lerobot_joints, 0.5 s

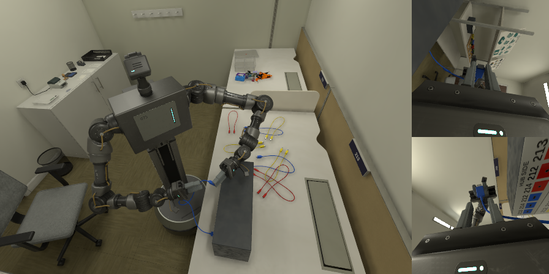R joints 19 29 -51 115 -11 4 -53, 445 27 296, 35 92 16, 4 15 -99, 34. L joints 68 55 -101 115 7 13 -31, 488 100 308, 24 -96 -14, -4 -15 99, 20. Torso joints 810. Base. Camera 924 -139 1127, -63 31 -71, 52 85 -9
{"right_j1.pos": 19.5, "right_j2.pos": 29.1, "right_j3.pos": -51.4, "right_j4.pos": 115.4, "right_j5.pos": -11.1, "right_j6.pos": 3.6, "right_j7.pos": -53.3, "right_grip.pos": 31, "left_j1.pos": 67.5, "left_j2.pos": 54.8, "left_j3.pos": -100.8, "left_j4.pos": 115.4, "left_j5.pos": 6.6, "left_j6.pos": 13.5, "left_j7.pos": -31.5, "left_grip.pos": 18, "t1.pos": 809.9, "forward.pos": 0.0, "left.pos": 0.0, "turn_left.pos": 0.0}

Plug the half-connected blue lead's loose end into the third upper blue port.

{"right_j1.pos": 23.4, "right_j2.pos": 21.7, "right_j3.pos": -53.1, "right_j4.pos": 110.7, "right_j5.pos": -12.0, "right_j6.pos": 0.5, "right_j7.pos": -54.2, "right_grip.pos": 31, "left_j1.pos": 67.5, "left_j2.pos": 54.8, "left_j3.pos": -100.8, "left_j4.pos": 115.4, "left_j5.pos": 6.5, "left_j6.pos": 13.4, "left_j7.pos": -31.5, "left_grip.pos": 0, "t1.pos": 809.9, "forward.pos": 0.0, "left.pos": 0.0, "turn_left.pos": 0.0}
